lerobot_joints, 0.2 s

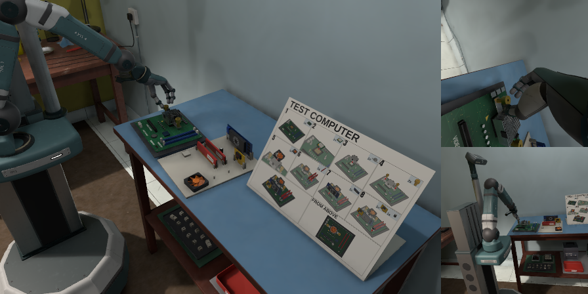R joints -82 16 117 4 -33, 137 538 80, 35 12 -93, -31 95 1, 27, tips 15 28 123, 21 70 125, 4 71 125. Torso joints 491. Base. Camera 1206 -12 735, -64 49 -59, 61 79 0
{"j1.pos": -82.5, "j2.pos": 15.9, "j3.pos": 117.3, "j4.pos": 4.5, "j5.pos": -33.1, "grip.pos": 29, "thumb_x.pos": 15.4, "thumb_y.pos": 27.6, "thumb_z.pos": 123.5, "index_x.pos": 20.8, "index_y.pos": 69.7, "index_z.pos": 124.9, "middle_x.pos": 3.7, "middle_y.pos": 70.5, "middle_z.pos": 124.6, "t1.pos": 491.5, "forward.pos": 0.0, "left.pos": 0.0, "turn_left.pos": 0.0}

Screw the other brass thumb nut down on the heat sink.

{"j1.pos": -82.6, "j2.pos": 16.7, "j3.pos": 118.2, "j4.pos": 2.3, "j5.pos": -34.3, "grip.pos": 18, "thumb_x.pos": 16.4, "thumb_y.pos": 37.7, "thumb_z.pos": 121.5, "index_x.pos": 20.8, "index_y.pos": 62.7, "index_z.pos": 123.9, "middle_x.pos": 4.7, "middle_y.pos": 66.5, "middle_z.pos": 124.6, "t1.pos": 491.5, "forward.pos": 0.0, "left.pos": 0.0, "turn_left.pos": 0.0}
